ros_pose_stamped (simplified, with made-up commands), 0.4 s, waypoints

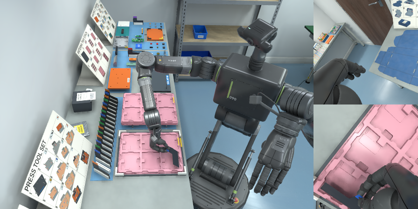R 397 -234 78, -42 63 -66, 38 -54 -75, 0, tips 15 42 124, 24 53 125, 6 53 125, -10 43 56, -22 42 51. L 607 165 487, 0 0 -100, -100 0 0, 96, tips 15 12 123, 21 -106 124, 4 -106 125, -13 -107 122, -28 -104 102. Base. Camera 1109 106 1095, -64 -37 -67, -53 85 4
right_pose: {position: {x: 0.3967, y: -0.2336, z: 0.0779}, orientation: {x: -0.868, y: -0.272, z: 0.119, w: 0.398}}
right_gripper: {position: 0.0000}
right_thumb: {thumb_x: 0.0151, thumb_y: 0.0419, thumb_z: 0.1243}
right_index: {index_x: 0.0242, index_y: 0.0534, index_z: 0.1249}
right_middle: {middle_x: 0.0057, middle_y: 0.0528, middle_z: 0.1249}
right_ring: {ring_x: -0.0100, ring_y: 0.0428, ring_z: 0.0560}
right_little: {little_x: -0.0220, little_y: 0.0420, little_z: 0.0509}
left_pose: {position: {x: 0.6067, y: 0.1653, z: 0.4873}, orientation: {x: 0.707, y: -0.707, z: -0.001, w: 0.000}}
left_gripper: {position: 0.0960}
left_thumb: {thumb_x: 0.0151, thumb_y: 0.0120, thumb_z: 0.1231}
left_index: {index_x: 0.0211, index_y: -0.1057, index_z: 0.1242}
left_middle: {middle_x: 0.0040, middle_y: -0.1062, middle_z: 0.1253}
left_ring: {ring_x: -0.0125, ring_y: -0.1069, ring_z: 0.1215}
left_little: {little_x: -0.0281, little_y: -0.1044, little_z: 0.1022}
base: {forward: 0.0000, left: 0.0000, turn_left: 0.000}

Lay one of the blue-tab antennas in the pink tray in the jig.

right_pose: {position: {x: 0.3977, y: -0.2345, z: 0.0766}, orientation: {x: -0.868, y: -0.273, z: 0.118, w: 0.398}}
right_thumb: {thumb_x: 0.0162, thumb_y: 0.0538, thumb_z: 0.1199}
right_index: {index_x: 0.0224, index_y: 0.0475, index_z: 0.1225}
right_middle: {middle_x: 0.0053, middle_y: 0.0461, middle_z: 0.1213}
right_ring: {ring_x: -0.0102, ring_y: 0.0427, ring_z: 0.0560}
right_little: {little_x: -0.0216, little_y: 0.0420, little_z: 0.0508}
left_pose: {position: {x: 0.6067, y: 0.1653, z: 0.4872}, orientation: {x: 0.707, y: -0.707, z: -0.001, w: 0.001}}
